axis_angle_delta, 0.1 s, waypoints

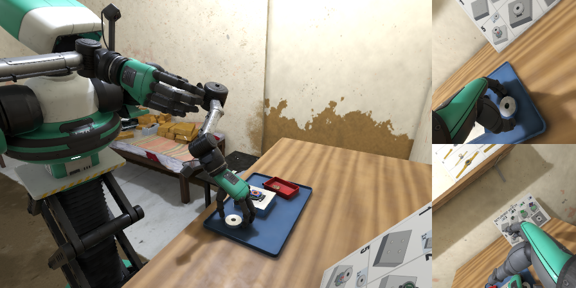R 450 116 399, 43 83 -35, 88 -48 -6, 96, tips 15 -12 123, 21 106 124, 4 106 125, -13 107 122, -28 104 102. L 484 218 22, 0 0 -100, -98 -18 0, 59, tips 15 -10 124, 24 -84 125, 6 -84 125, -10 -40 66, -21 -39 59. Base. Camera 851 -250 502, -62 68 -39, 75 66 -3

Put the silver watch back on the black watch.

right position: 0.0 0.0 0.0
left position: -0.1 -0.1 -0.3; gripper: 5.9; thumb: 0.0 0.0 0.0; index: 0.0 0.0 0.0; middle: 0.0 0.0 0.0; ring: 0.0 0.0 0.0; little: 0.0 0.0 0.0
base: 0.0 0.0 0.0
